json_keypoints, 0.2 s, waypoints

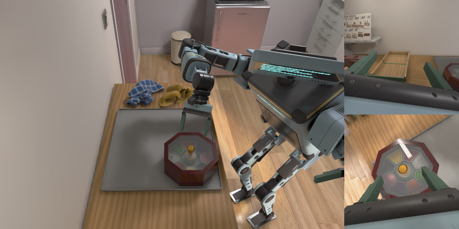R 533 -53 194, 38 39 -84, 71 -70 0, 90. L 430 453 388, 97 -25 -7, -26 -92 -30, 110. Base. Camera 954 577 970, -34 -66 -67, -89 45 0
{"right": {"points": [486.4, -100.4, 293.8, 493.3, -14.7, 193.7, 571.7, -91.6, 193.6]}, "left": {"points": [313.8, 482.7, 396.0, 413.0, 393.2, 368.3, 446.4, 512.7, 407.0]}, "base": [0.0, 0.0, 0.000]}

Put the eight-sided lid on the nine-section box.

{"right": {"points": [481.8, -104.8, 324.4, 488.6, -19.2, 224.1, 567.1, -96.1, 224.0]}, "left": {"points": [313.8, 482.6, 396.0, 413.1, 393.2, 368.2, 446.5, 512.7, 407.0]}, "base": [-0.2, -0.1, 0.000]}
